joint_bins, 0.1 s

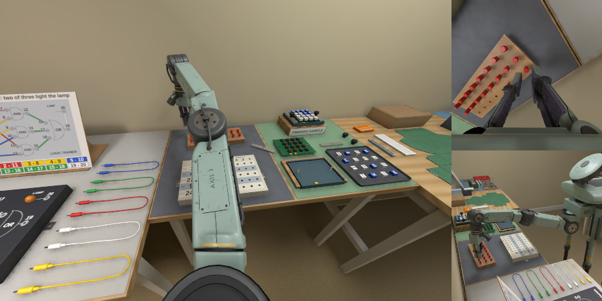R joints 9 108 -93 28 -79 105 -118, 906 72 101, 0 -1 -100, 66 75 -1, 18. Torso joints 521. Base. Head -8 40. Camera 240 -13 461, 76 -11 -64, -14 -99 0

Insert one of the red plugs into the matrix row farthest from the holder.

128 127 128 129 128 127 129 39 128 128 128 128 128 128
